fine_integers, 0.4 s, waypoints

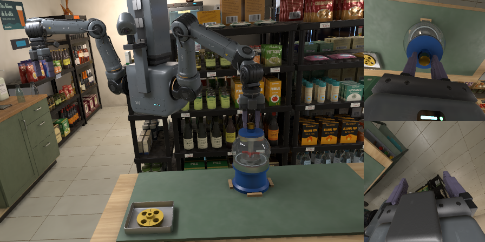R 428 -345 509, 0 0 -100, 0 -100 0, 94. L 211 621 294, 0 0 -100, -41 91 0, 37. Base. Camera 1256 967 716, -79 -51 -34, -52 85 -7
42842,-34543,50866,31413,10,13,9400,21145,62120,29394,6609,-30706,27,3691,0,0,0

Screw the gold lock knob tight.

42826,-34521,50914,31414,8,18,9400,21172,62114,29467,6745,-30664,27,1691,-3,5,-2
